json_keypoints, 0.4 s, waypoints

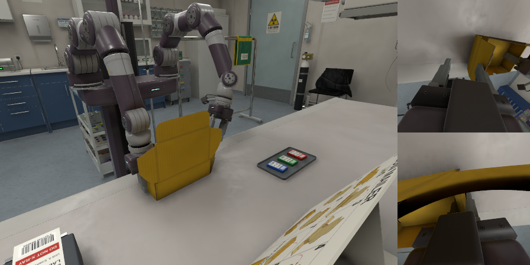R 498 -153 16, 4 1 -100, 3 -100 0, 14. L 489 136 103, 6 -40 -92, 4 -92 40, 60. Base. Camera 1037 -339 428, -74 55 -39, 60 80 -3
{"right": {"points": [493.3, -153.6, 136.2, 497.5, -136.0, 16.3, 498.6, -169.8, 16.2]}, "left": {"points": [482.1, 184.1, 212.9, 490.5, 99.7, 119.1, 487.6, 172.9, 87.1]}, "base": [0.0, 0.0, 0.000]}

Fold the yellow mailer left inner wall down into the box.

{"right": {"points": [492.5, -153.3, 131.8, 496.6, -137.0, 11.9, 497.7, -169.0, 11.8]}, "left": {"points": [484.2, 123.2, 196.5, 493.0, 35.6, 105.6, 490.2, 107.7, 71.1]}}
